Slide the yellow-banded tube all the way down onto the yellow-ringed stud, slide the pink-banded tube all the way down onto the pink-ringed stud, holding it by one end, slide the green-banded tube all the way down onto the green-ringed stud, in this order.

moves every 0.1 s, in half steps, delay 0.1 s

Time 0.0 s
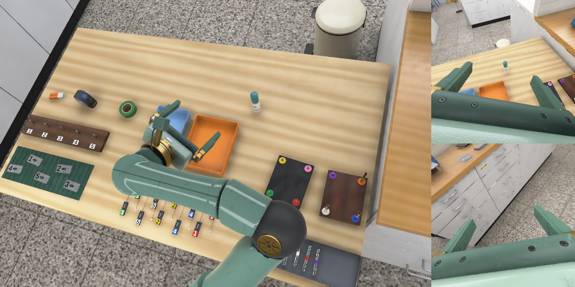C564 R584706134574550545548507413110e521729064 L449677347544548576574529439110e492648277

hold
L504502500500502500500
L525514501498510501500
L559534503493524503500e517514499
L595558499490538507500e529526500
R498498501 L625582489487550506500e538532495
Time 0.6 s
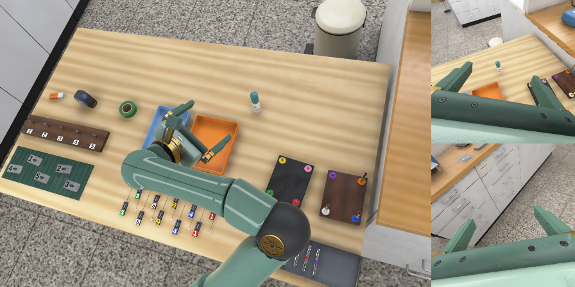C564 R584706134574550545548507413110e521729064 L459683347552552568565529429110e494650276

L645602470483560506500e542538491
L654620446480568505500e546546489
L651628426477570502500e547550487
L633626408476568500500e542552486
L610616396477564498500e538550486
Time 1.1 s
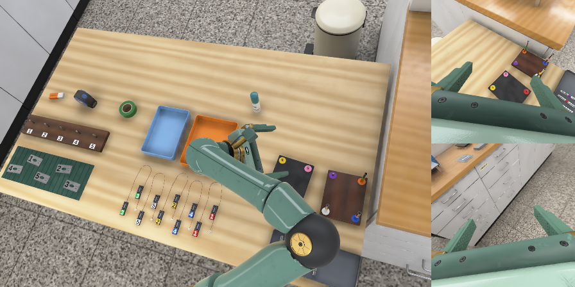C564 R584706134574550545548507413110e521729064 L498713334576562520512516402110e506662274

L585602395478554495500e532546487
L562582406481544493500e524536491
L539556428487532495500e517528490
L520530457490518498500
L505510482
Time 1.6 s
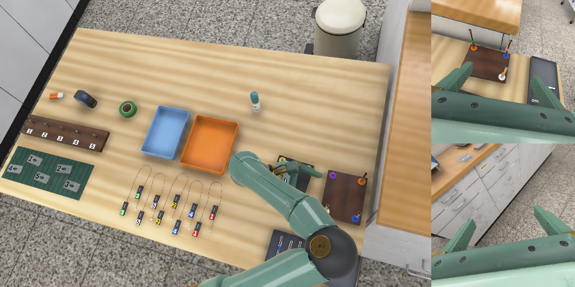C564 R584706134574550545548507413110e521729064 L517735310578559478472500404110e514673270

hold
L500500500
hold
L502502499500502500460
L513514496499502498460
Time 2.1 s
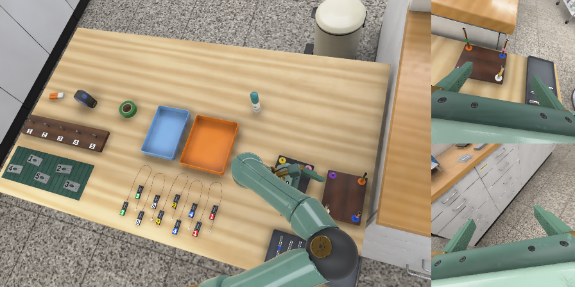C564 R584706134574550545548507413110e521729064 L517736309577559476471499404110e515674270

L528528493499502498460e507508492
L533532491502500499460
L529530491502500499461
L521522492
L514512498
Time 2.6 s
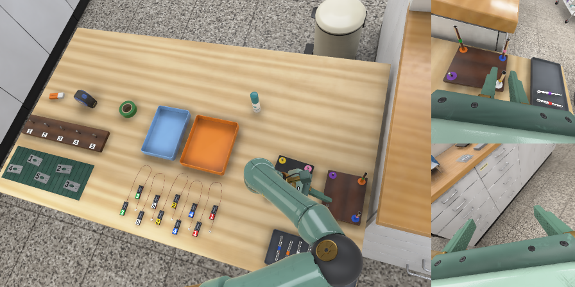C564 R584706134574550545548507413110e521729064 L525744307578558475470499405022e517677267

L505506497
hold
hold
L500498500500500500478
hold
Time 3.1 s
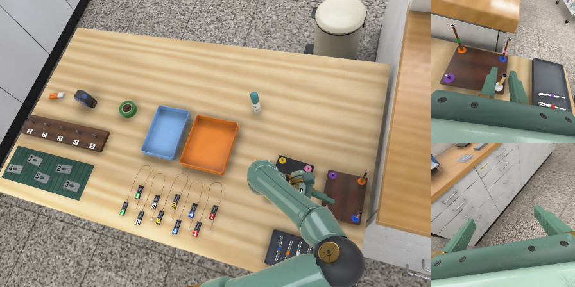C564 R584706134574550545548507413110e521729064 L526745306578558475470499405022e518679266

hold
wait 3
L498492501
L498484501
L500476500
L499468503500498500500
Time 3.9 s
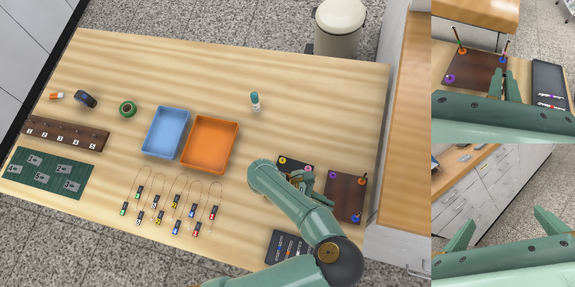C564 R584706134574550545548507413110e521729064 L526743307578558475470499405007e517678266

L488462517500490500500
L475458536499482498500
L459470562499474498500
L445486584500468500500e478502552
L438496594500466500500
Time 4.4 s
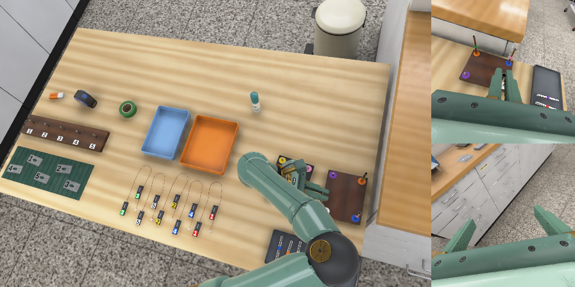C564 R584706134574550545548507413110e521729064 L521734314580558485482499402007e514671269

L438498592500466500500
L436498593501464502500
L437502590501464502500
L446514577502470499500e480522545
L460524559502476499500e489534536
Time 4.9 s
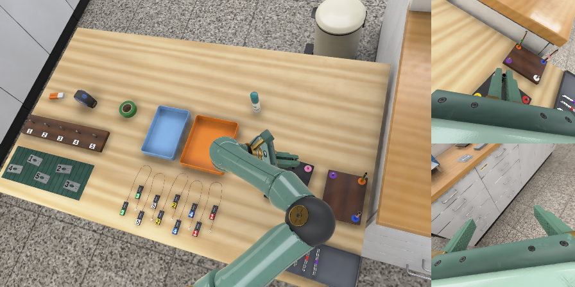C564 R584706134574550545548507413110e521729064 L504734340581558511514498401007e506673286

L475526536501482502500e496526520
L489524514501488502500e502520508
L495512504
L498504501500498500500
hold
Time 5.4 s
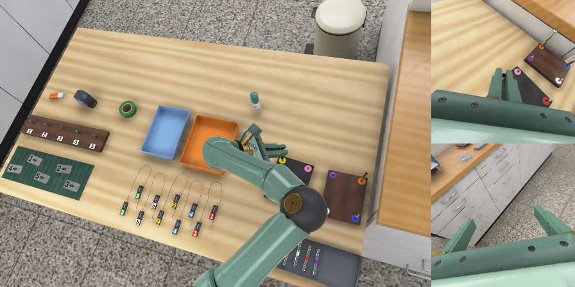C564 R584706134574550545548507413110e521729064 L498740349578558522528499404007e504679291

hold
L499500498
L499504498
L499506498
L500506500
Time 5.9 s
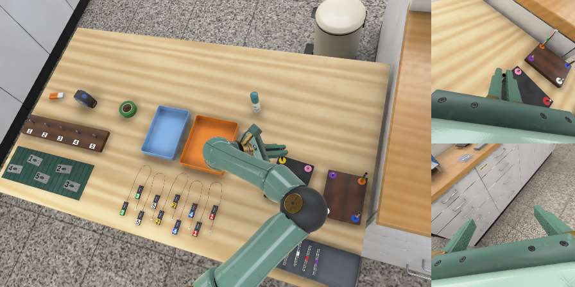C564 R584706134574550545548507413110e521729064 L498741349578558522528499404007e505679291

L500506500
L500508500
L499510498
L499512498
L497510499
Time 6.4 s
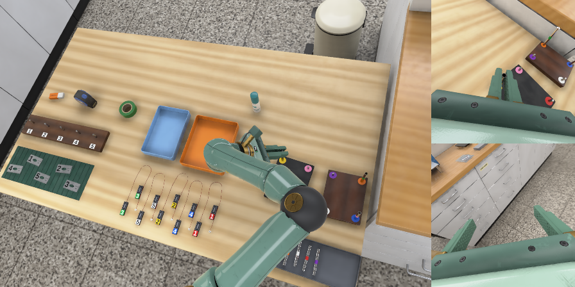C564 R584706134574550545548507413110e521729064 L499743349578558523529499404007e505681292

L498510501
L500508500
L500504500
hold
hold
L500502500500500500517
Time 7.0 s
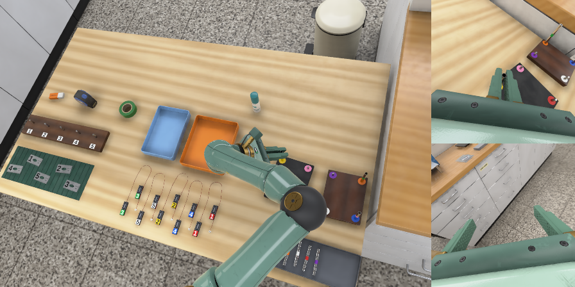C564 R584706134574550545548507413110e521729064 L498745349578558523529499404007e505682293

hold
hold
hold
L499484498500500500505
L499462498
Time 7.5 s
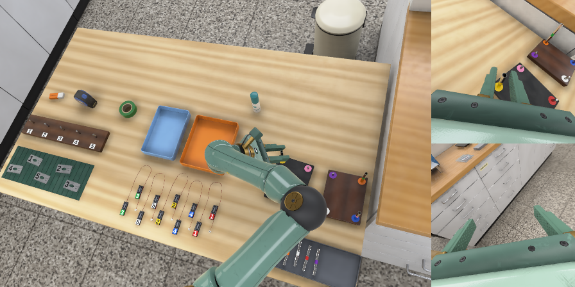C564 R584706134574550545548507413110e521729064 L499745349578558523529499404029e505683293

L512446492500508500507
L533440480500524500500
L556452469500536500500
L574478460499540498500
L581496452499538498500e521500470
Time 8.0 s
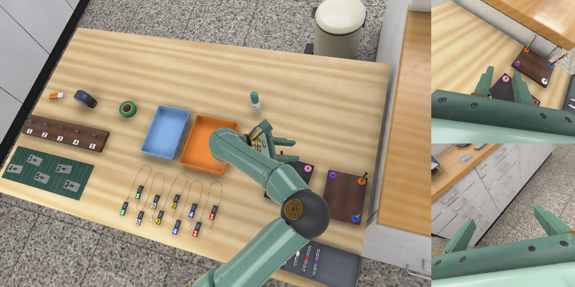C564 R584706134574550545548507413110e521729064 L505733345581558510513499401036e505674288

L579500447499538498500e526504466
L574500438501538497500e523502465
L565500431501538497500e519496465
R499498498 L558498421499538498500e521496457
L548498415500538500500
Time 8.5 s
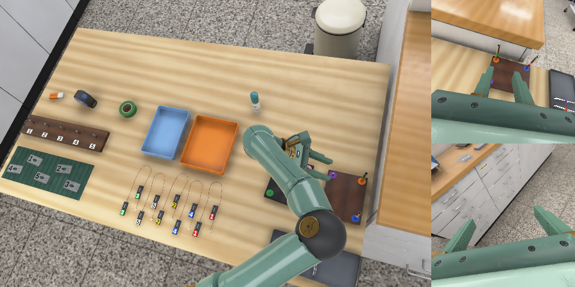C564 R584706134574550545548507413110e521729064 L526733329580557481477500403036e511674278

L540502417500538500500
L534504422499534498500
L523510438499528498500
L516516459500522500500
L508516479500514500500
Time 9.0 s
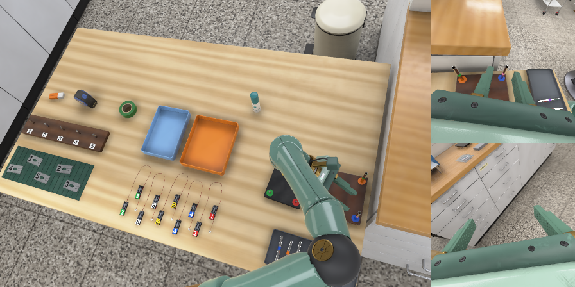C564 R584706134574550545548507413110e521729064 L537734306569557455446500416036e515673267

L500508491
hold
hold
hold
L512514492
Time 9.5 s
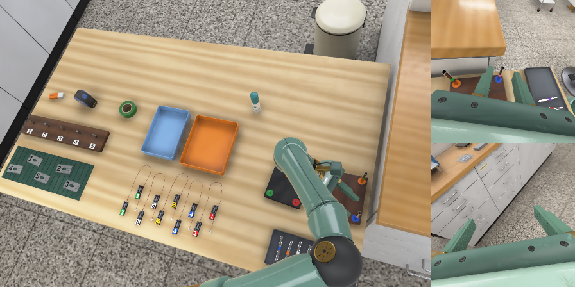C564 R584706134574550545548507413110e521729064 L538736304567557453442500418036e516675266

L524528484500500500494
L527534483
L524530484500500500486
L516522488
L511514490
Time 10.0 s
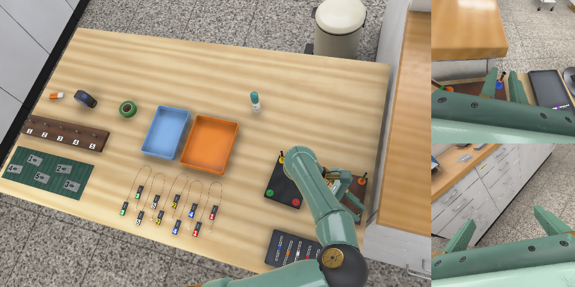C564 R584706134574550545548507413110e521729064 L544743301567557452442500418022e519680263

hold
hold
L498498501499500498478
hold
L500500500500500500500
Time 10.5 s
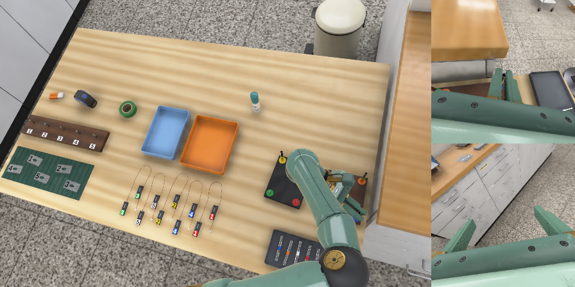C564 R584706134574550545548507413110e521729064 L545745300567556452442500418007e519681262

hold
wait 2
L500492500
L500484500
L498476501
L498470501500498500500
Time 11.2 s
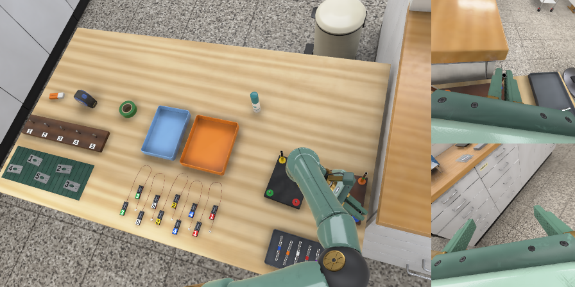C564 R584706134574550545548507413110e521729064 L545742300567557452442500418007e519680262

L496464511500490500500
L495462527500482500500e494480496
L490470549500472500500e495490507
L484482568500466500500e492496521
L479490577499464498500e491500531
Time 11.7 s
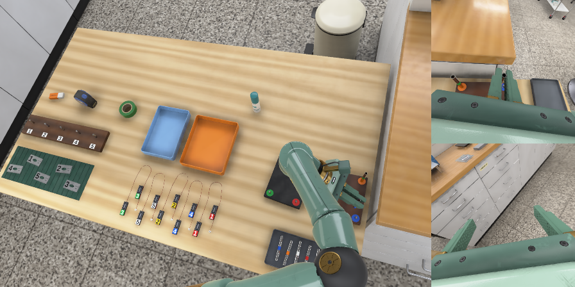C564 R584706134574550545548507413110e521729064 L543734308574557464457500410007e518675262

L475496578500464500500e494508529
L466500574500464500500
L459500566502464499500
L447498561502464499500
L439500553500464500500
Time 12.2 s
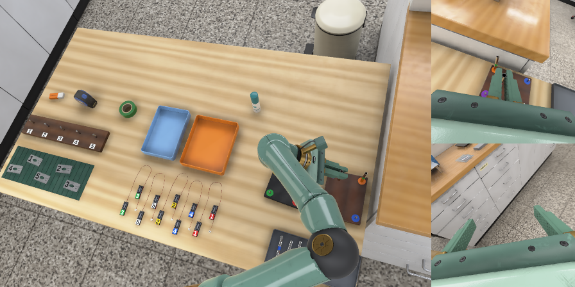C564 R584706134574550545548507413110e521729064 L535733328582556490489499401007e515676270

L436504546500464500500
L438506541501464502500
L447514532501470502500e502520513
L460522523500476500500e503524512
L476524514500482500500e504518505
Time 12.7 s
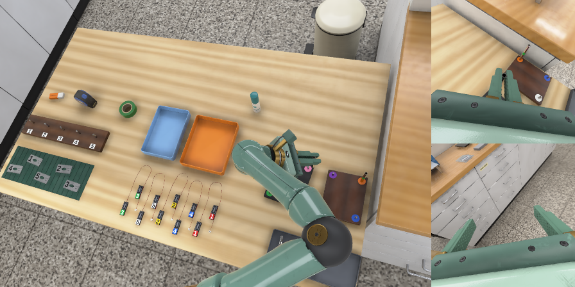C564 R584706134574550545548507413110e521729064 L519736339581557516520499402007e514677275

L489520505500488500500
L498510501
hold
hold
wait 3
L498504501
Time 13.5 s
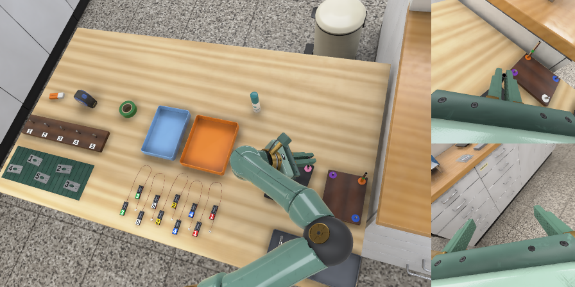C564 R584706134574550545548507413110e521729064 L517740341579557522527499404007e514680276

L498508501
L498508501
L499506498
L499508498
L500510500
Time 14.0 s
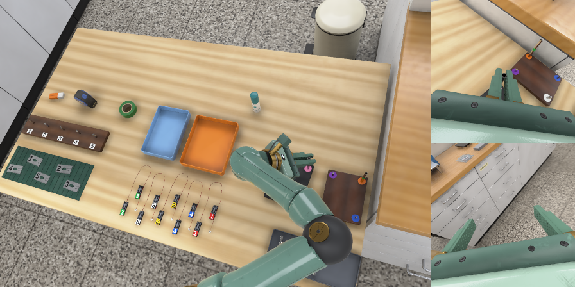C564 R584706134574550545548507413110e521729064 L517741341579557522527499404007e514681277

L500510500
L497510499
L497510499
L498508501
L500504500
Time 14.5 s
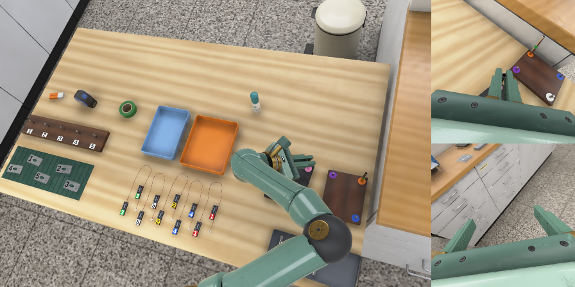C564 R584706134574550545548507413110e521729064 L517744341580557522527499404007e514683278

hold
hold
L500500500500500500517
hold
hold
hold
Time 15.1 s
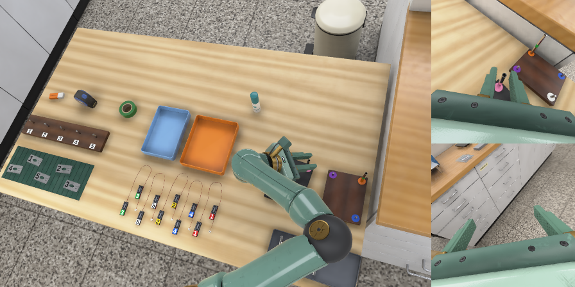C564 R584706134574550545548507413110e521729064 L517745341579557522527499404024e515683278

L497488499500500500508
L497466499
L513448494500508500504
L537438485500522500500
L563450474500532500500
